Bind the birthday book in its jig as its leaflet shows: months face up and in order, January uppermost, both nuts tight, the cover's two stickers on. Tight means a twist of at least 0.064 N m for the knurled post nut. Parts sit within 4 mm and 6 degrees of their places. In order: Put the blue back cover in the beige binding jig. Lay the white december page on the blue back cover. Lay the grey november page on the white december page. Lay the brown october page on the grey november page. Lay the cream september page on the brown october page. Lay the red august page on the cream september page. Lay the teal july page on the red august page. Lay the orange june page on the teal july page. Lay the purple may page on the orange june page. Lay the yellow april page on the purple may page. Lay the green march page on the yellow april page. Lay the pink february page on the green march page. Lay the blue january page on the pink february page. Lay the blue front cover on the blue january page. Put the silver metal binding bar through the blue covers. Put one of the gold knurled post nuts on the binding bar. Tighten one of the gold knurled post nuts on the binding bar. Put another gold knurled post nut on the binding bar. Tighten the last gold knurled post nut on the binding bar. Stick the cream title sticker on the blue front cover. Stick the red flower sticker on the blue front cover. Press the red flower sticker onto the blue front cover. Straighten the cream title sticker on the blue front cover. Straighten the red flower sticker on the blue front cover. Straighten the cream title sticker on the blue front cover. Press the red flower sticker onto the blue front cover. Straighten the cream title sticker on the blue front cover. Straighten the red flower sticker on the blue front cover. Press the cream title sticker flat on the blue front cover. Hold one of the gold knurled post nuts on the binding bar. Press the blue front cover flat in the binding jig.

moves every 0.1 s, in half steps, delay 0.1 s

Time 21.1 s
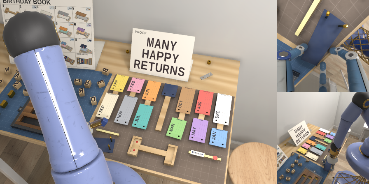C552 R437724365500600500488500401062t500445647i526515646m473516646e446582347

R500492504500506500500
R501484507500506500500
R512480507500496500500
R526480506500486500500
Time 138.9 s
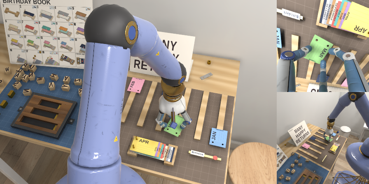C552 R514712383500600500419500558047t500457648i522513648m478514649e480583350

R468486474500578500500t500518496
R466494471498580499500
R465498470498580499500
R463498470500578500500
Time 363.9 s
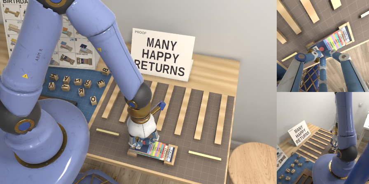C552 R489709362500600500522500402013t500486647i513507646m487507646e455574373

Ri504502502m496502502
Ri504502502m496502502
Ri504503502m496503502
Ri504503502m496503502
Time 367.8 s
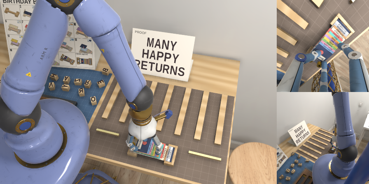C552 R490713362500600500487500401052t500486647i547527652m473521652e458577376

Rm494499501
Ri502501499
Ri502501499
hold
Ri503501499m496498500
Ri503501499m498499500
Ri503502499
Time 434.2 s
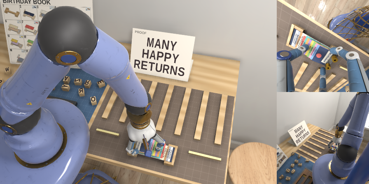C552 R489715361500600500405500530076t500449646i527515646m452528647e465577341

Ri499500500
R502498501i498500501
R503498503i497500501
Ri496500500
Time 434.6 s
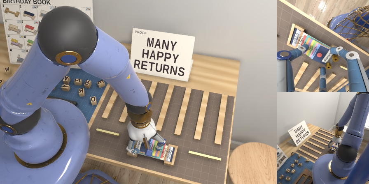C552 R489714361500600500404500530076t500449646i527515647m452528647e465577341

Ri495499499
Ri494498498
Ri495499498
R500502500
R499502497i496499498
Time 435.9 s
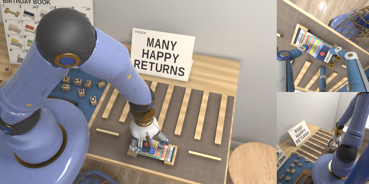C552 R492713362500600500404500530075t500449646i525515647m452528647e465577339

R503506503
hold
Ri501501499
hold
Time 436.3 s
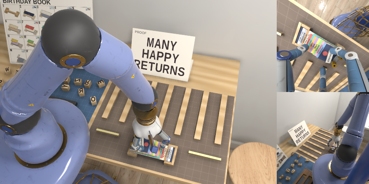C552 R493714363500600500405500530075t500449646i526515647m452528647e466578340

hold
R500500500i501501499
R500502500i501501500
Ri500500501
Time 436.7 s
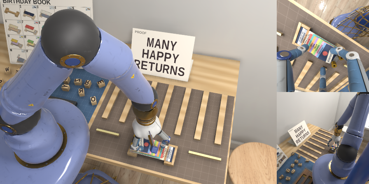C552 R493714363500600500405500530076t500449646i527516646m452528647e466578340

Ri499499501
Ri498498501
Ri497497501
hold
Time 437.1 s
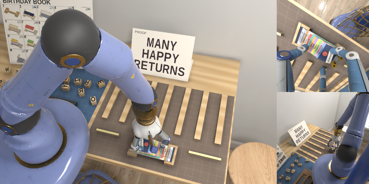C552 R493714363500600500405500530075t500449646i526515646m452528647e466578340

hold
R502504501
hold
Ri498499500
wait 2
R502502501
R502500501
hold
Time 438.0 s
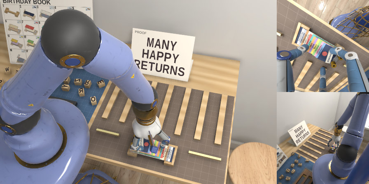C552 R493714363499600500405499530075t500449646i526515647m452528647e466578340

R500498500
R499498497
R499500493
R499500491i500499500
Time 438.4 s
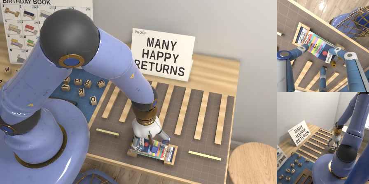C552 R493713363500600500404500530074t500449646i524514647m452528647e466578340

R499500491
R499500491
R499498491
R499498491
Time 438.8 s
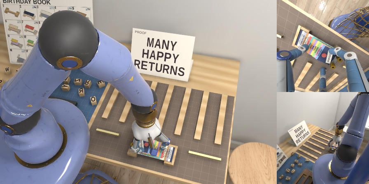C552 R493714361500600500405500530073t500449646i524513647m452528647e465578339

R500500494
hold
hold
hold
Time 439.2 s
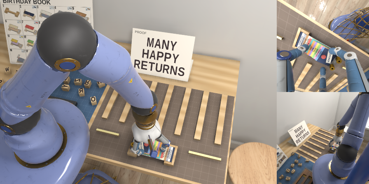C552 R493713360500600500405500530073t500449646i524513647m452528647e465578338

R497500501500498500500
R497500503500494500500
R494500504500492500500
R490500503500492500500
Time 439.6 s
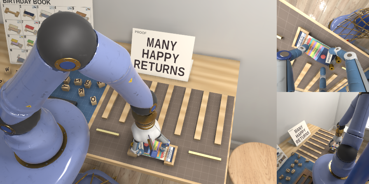C552 R493713360500600500404500529073t500449646i524513647m452528647e465577338

R490500504500492500500
R490500504500492500500
R492500503500492500500
R496500505500492500500
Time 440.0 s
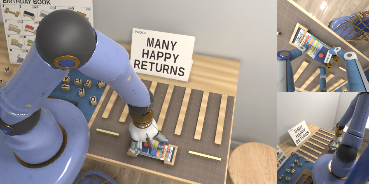C552 R490714361500600500402500522073t500449646i524513647m452528647e464577339

R499498508500494500500
R501498509500496500500
R501500509
R501500507
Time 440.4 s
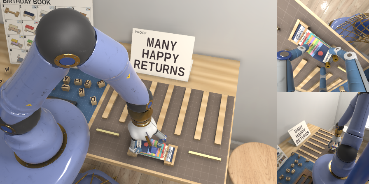C552 R490713362500600500401500517073t500449646i524513647m452528647e464577339

R502500505
hold
R500500500
hold
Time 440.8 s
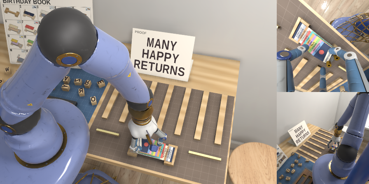C552 R490713363500600500401500517073t500449646i524513647m452528647e465577340

Rm508495500
hold
Rm508495499
Rm507496500
Rm506496500
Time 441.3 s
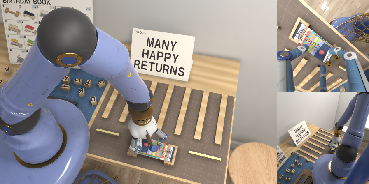C552 R490713363500600500401500517068t500449646i524513647m459523647e465577340

Rm506497500
Rm506497500
Rm506497500
hold
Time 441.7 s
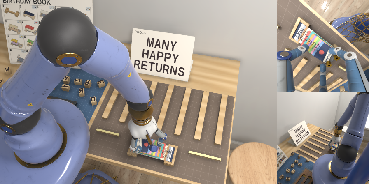C552 R490713363500600500401500517062t500449646i524513647m466519646e465577340

hold
hold
R501500498500506500500
R503500497500512500500
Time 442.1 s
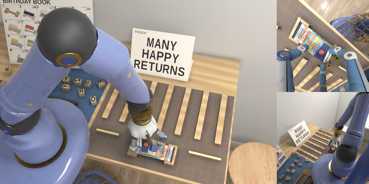C552 R490714363500600500402500518059t500449646i524513647m471517646e465577340

R503500497500516500500
R502500496500518500500
R502498494500518500500
R500498494500518500500
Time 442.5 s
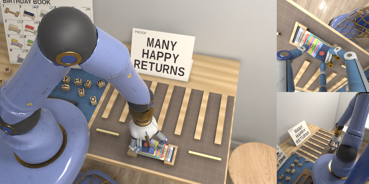C552 R491714362500600500405500530059t500449646i524513647m471517646e465577340

R500500496500518500500
R500500496498516499500
R502500496498514499500
R501500498500512500500
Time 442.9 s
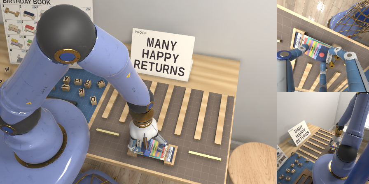C552 R491713361500600500409500542059t500449646i524513647m471517646e464576341

hold
hold
hold
R501498498500508500500
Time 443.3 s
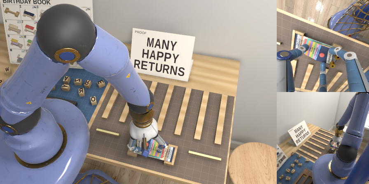C552 R491714361500600500411500545059t500449646i524513647m471517646e464576342

R502498496500516500500
R503500497500518500500
R503500497500518500500
R502500496500516500500
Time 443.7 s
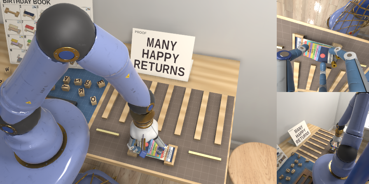C552 R491713360500600500417500555059t500449646i524513647m471517646e464576342

R501500498500514500500
R501500498500512500500
R501500498500510500500
R501502498500506500500
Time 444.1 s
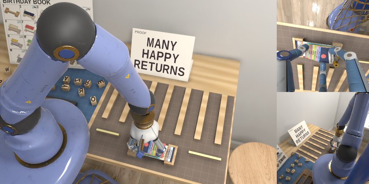C552 R492713360500600500423500564059t500449646i524513647m471517646e464576342

R500502500
hold
hold
hold
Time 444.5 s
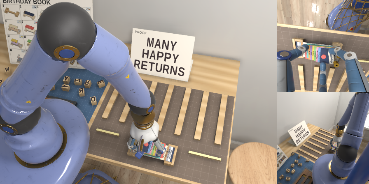C552 R492714360500600500424500565059t500449646i524513647m471517646e464576343

Rm494503500
hold
Rm494504500
Rm496503500
hold
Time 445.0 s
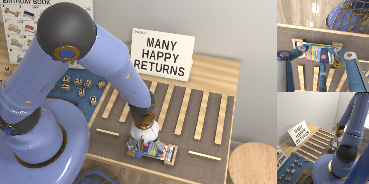C552 R492714360500600500424500565063t500449646i524512647m465520647e464576343

hold
Rm499500500
hold
hold
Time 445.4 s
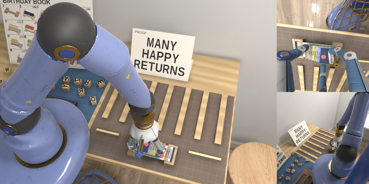C552 R492714360500600500424500565065t500449646i524512647m463522647e464576343

R497500503500488500500
R495498507500474500500
R495498507500470500500
R497500507500468500500
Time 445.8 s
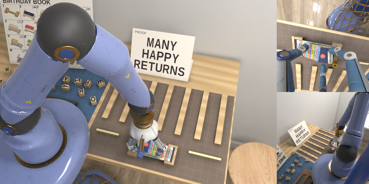C552 R491714360500600500420500560065t500449646i524513647m463521647e464576342

R496500509500468500500
R496500509500468500500
R494500508500470500500
R494500508500470500500
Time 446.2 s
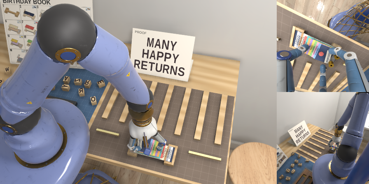C552 R490714362500600500408500539065t500449646i524513647m463521647e464577342

R497498507500472500500
R497498507500478500500
R498500506500482500500
R497500503502488501500
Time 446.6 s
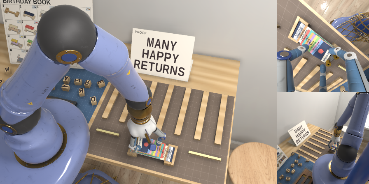C552 R489713364500600500401500516065t500449646i524513647m463521647e464577341

R499500502
hold
hold
hold
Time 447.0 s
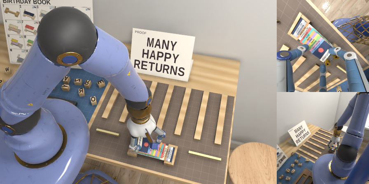C552 R489713365500600500401500510065t500449646i524513647m463521647e465577340

R501500498500508500500
R503500499500516500500
R503502499500516500500
R503502497498512499500
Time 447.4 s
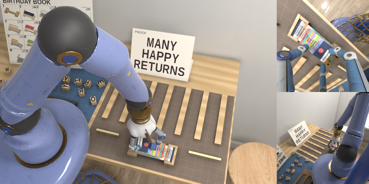C552 R489714364500600500401500516065t500449646i524513647m463521647e465577341

hold
R500500500500502500500
hold
hold
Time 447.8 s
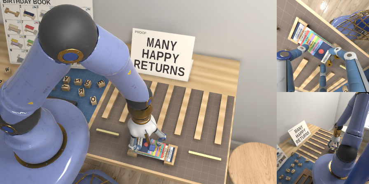C552 R490714364500600500402500522065t500449646i524513647m463521647e465577342

Rm506497500
Rm504498501
Rm504498501
Rm504497501
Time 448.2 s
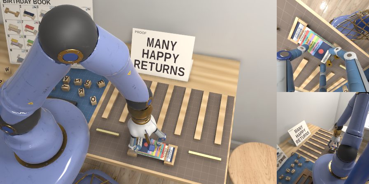C552 R490714364500600500402500522062t500449646i524513647m466520647e465577342

Rm505497500
Rm506497500
Rm507497499
Rm506497499
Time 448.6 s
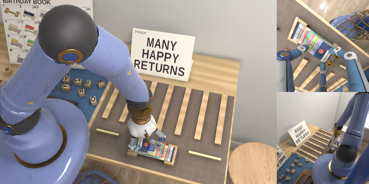C552 R490714364500600500402500522059t500449646i524513647m471517648e465577342

Rm506497499
Rm506497499
hold
Ri498501500
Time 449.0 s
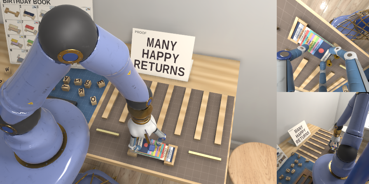C552 R490714364500600500402500522057t500449646i525513647m473515647e465577342

Ri498500500
Rm505499499
R500498500
R500496500
R501494498i497499499m504499499
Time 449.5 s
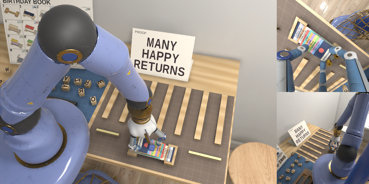C552 R490713364500600500402500522057t500449646i526513648m474515648e465577341

R502494496500504500500
R502496496500506500500i497498499
R500498494500508500500
R501500492500510500500
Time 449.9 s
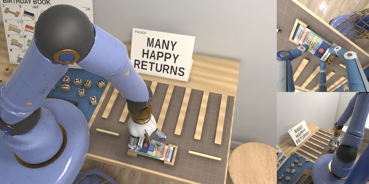C552 R490712363500600500403500525057t500449646i526512647m475514647e464576341

R500500494m504499500
R500500496500504500500
hold
hold
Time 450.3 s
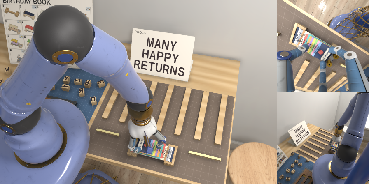C552 R490712362500600500405500530056t500449646i526511647m475514648e463576340

R500502500
R501504503
R501504503
R499504502
